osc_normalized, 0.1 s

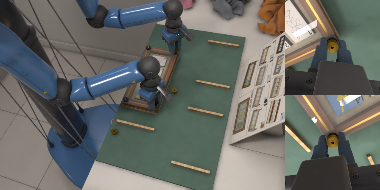R 446 -22 70, 0 0 -100, 34 94 0, 23. L 446 273 70, 0 0 -100, 63 78 0, 22. Base. Camera 724 -620 1074, -27 51 -82, 94 32 -11

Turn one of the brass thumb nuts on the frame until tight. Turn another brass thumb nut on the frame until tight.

[0.000, 0.000, 0.000, 0.000, 0.001, -0.358, 0.79, 0.006, 0.000, 0.000, 0.000, 0.005, -0.363, 0.78, 0.000, 0.000, 0.000]
